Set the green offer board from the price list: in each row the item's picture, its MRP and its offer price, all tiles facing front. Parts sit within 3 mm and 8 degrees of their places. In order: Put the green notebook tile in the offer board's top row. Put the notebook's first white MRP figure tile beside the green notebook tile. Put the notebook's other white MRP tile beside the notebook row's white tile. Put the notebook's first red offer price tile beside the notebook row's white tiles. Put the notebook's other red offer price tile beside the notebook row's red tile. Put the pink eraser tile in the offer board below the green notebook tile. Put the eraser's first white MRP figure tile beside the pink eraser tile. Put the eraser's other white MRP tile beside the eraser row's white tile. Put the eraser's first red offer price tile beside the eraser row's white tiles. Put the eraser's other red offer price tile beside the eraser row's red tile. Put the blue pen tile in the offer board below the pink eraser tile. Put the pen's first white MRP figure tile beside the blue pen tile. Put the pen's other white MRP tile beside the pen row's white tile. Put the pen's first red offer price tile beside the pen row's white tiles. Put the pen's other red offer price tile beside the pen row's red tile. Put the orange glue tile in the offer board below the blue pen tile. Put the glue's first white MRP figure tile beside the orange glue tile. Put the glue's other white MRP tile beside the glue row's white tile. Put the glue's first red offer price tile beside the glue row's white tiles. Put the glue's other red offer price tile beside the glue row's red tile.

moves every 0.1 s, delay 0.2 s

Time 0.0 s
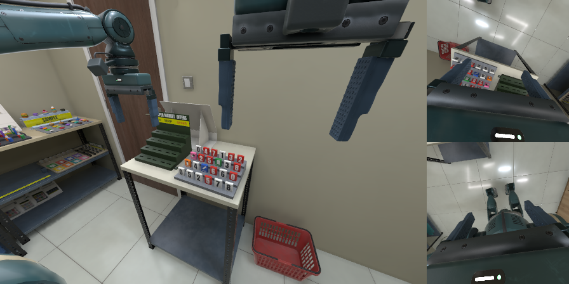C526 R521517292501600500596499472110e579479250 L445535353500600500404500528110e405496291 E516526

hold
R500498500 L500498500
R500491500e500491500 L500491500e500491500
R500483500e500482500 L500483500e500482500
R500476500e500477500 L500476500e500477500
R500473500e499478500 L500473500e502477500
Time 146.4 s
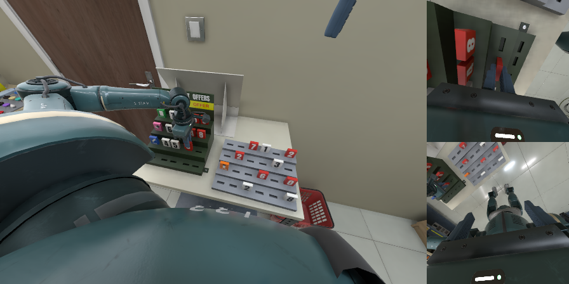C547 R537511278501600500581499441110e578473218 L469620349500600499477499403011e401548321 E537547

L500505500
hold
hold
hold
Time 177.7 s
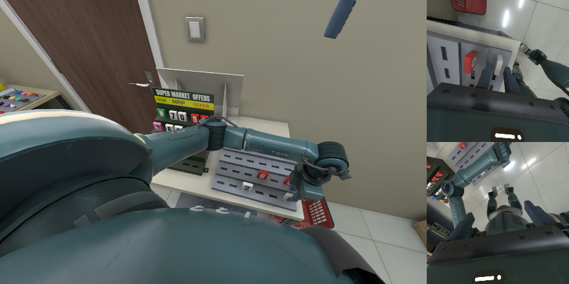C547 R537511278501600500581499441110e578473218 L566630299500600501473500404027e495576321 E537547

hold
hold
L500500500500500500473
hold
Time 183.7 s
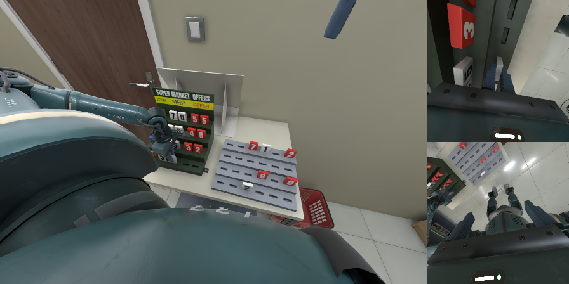C547 R537511278501600500581499441110e578473218 L450631339500600500477500403011e392539310 E537547

hold
hold
L500498500
L500493500
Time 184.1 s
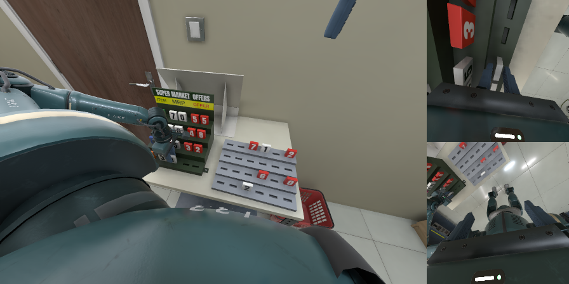C547 R537511278501600500581499441110e578473218 L450631339500600500477500403024e392539310 E537547

L503485501
L509476500
L519472500499500500503
L533473500
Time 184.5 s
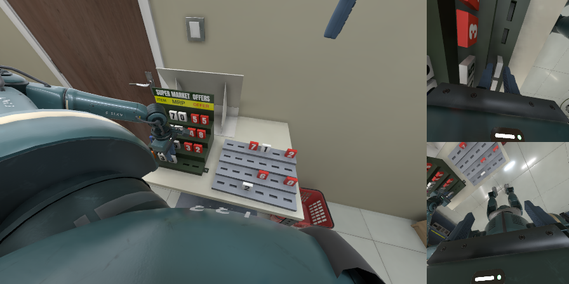C547 R537511278501600500581499441110e578473218 L452625339500600500477500403024e391537309 E537547

L545479500
L552486500
L555491501
L556493501500501500500
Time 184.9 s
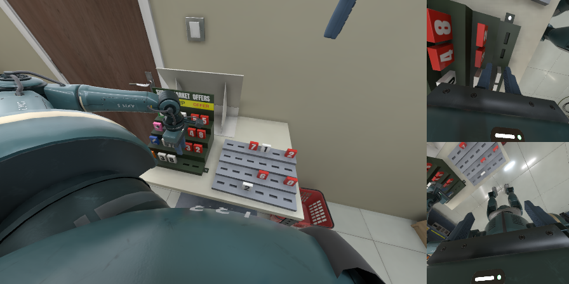C547 R537511278501600500581499441110e578473218 L469616340500600499477499403027e398547318 E537547

L556494500
L556495500e550525525
L556496500e553518522
L556496500
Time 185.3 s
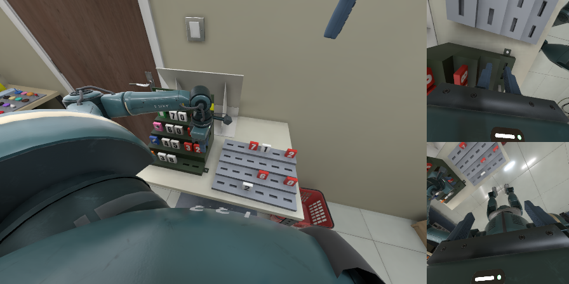C547 R537511278501600500581499441110e578473218 L493613340500600499476499403027e419561331 E537547

L557496500500501499500
L557495500
L556495500
L556495500
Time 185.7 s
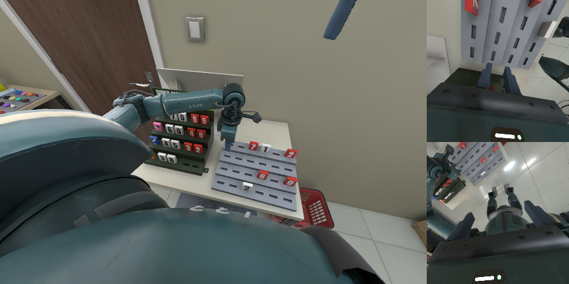C547 R537511278501600500581499441110e578473218 L517612341500600499475499403027e443566337 E537547

L556495500
L556495500500501500500
L556496501
L556496501
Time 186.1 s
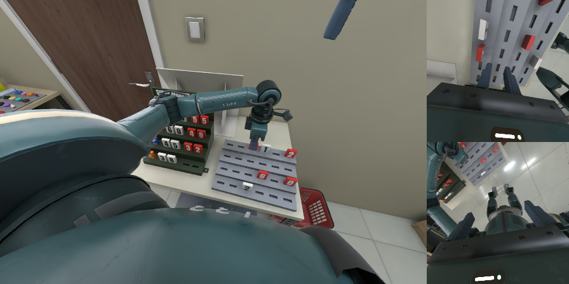C547 R537511278501600500581499441110e578473218 L541609341500600499475499403027e467565337 E537547

L556497500
L555500500501501499500
L550503501
L541506501
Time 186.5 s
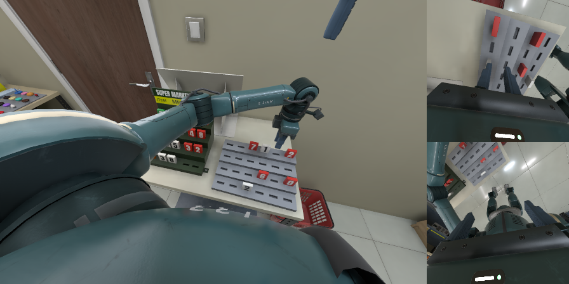C547 R537511278501600500581499441110e578473218 L565608342499600499474499403027e491560330 E537547

L530509501500500499500
L516511501
L506510502
hold
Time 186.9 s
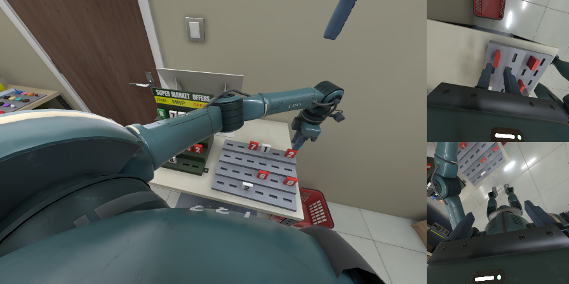C547 R537511278501600500581499441110e578473218 L578611342499600499474499404027e506557320 E537547

hold
L500500500
hold
hold
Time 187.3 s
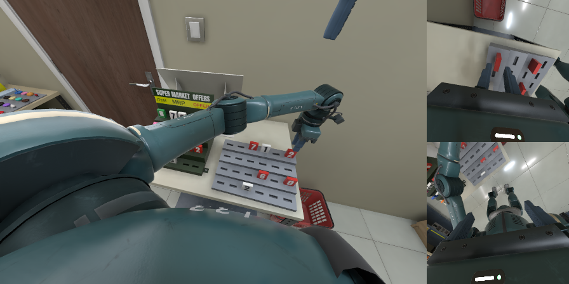C547 R537511278501600500581499441110e578473218 L578613342500600500474500404027e506557320 E537547

L500508501
L500516501
L500519500
L500518500
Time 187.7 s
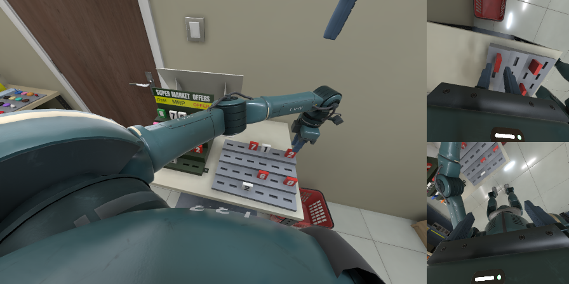C547 R537511278501600500581499441110e578473218 L578616342500600500474500404027e507558319 E537547

L500513500501500499500
L500508500
L500504500
hold
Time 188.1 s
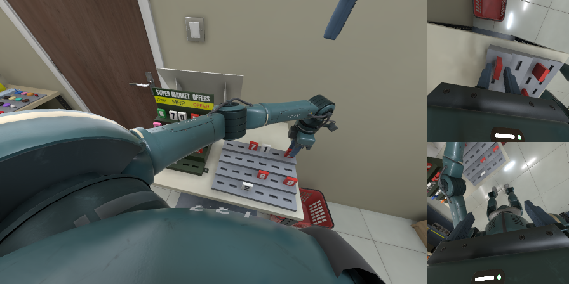C547 R537511278501600500581499441110e578473218 L578621342501600501473501404027e506561319 E537547

hold
L500500500500500500473
hold
hold
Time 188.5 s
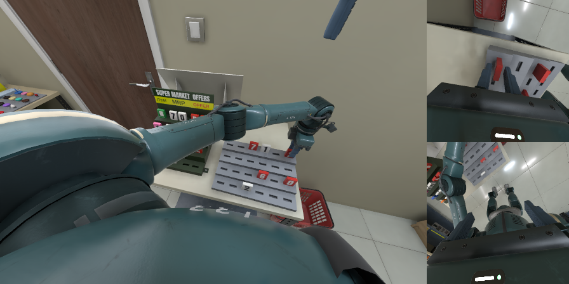C547 R537511278501600500581499441110e578473218 L578622342501600501473501404022e507561319 E537547

hold
hold
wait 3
L500493500
L499487500
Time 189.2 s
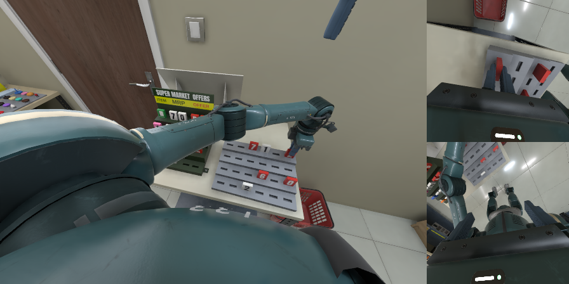C547 R537511278501600500581499441110e578473218 L578622342501600501473501404011e507561319 E537547

L494484499
L485486497
L471492495
L458499491e454518526
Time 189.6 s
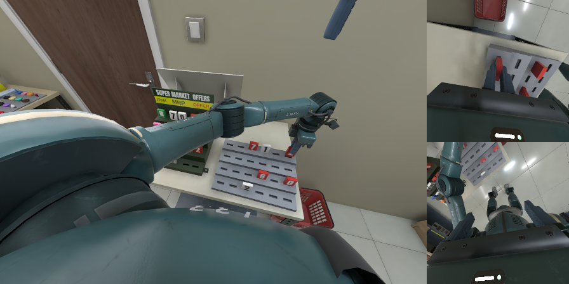C547 R537511278501600500581499441110e578473218 L577617342501600501473501404011e502560323 E537547

L450503489e448521523
L446503489499499501500
L445503489
L445504488
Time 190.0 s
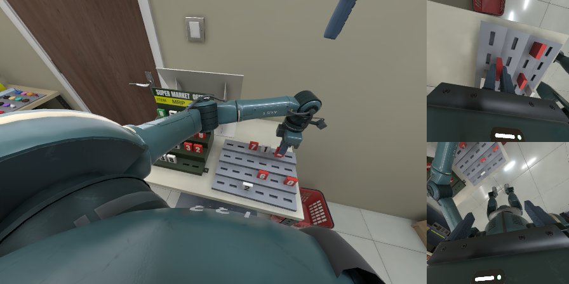C547 R537511278501600500581499441110e578473218 L559616338501600501474501404011e480568333 E537547

L445505489
L444505491500499501500
L444504494
L444504496
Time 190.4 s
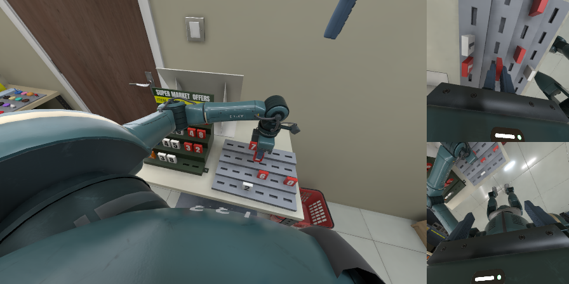C547 R537511278501600500581500441110e578473218 L536618333501600500474501403011e457571336 E537547

L444505499
L444505501499499500500
L445505503
L445504505500499501500
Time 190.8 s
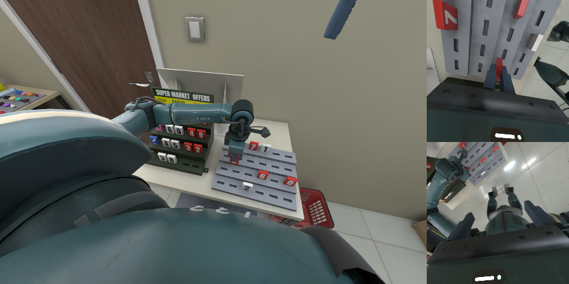C547 R537511278501600500581499441110e578473218 L512619331501600500475500403011e433568334 E537547

L445504506
L445504508
L447504509
L450504508
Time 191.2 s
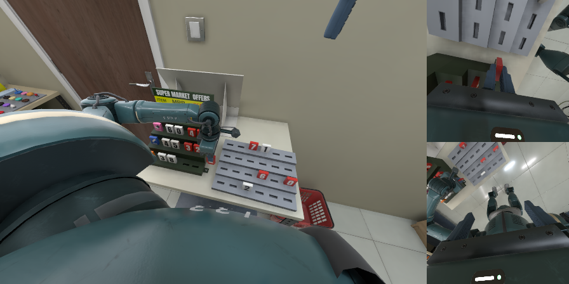C547 R537511278501600500581499441110e578473218 L488621333500600500477500403011e410558326 E537547

L459506506
L469509505
L483511503
L493510502
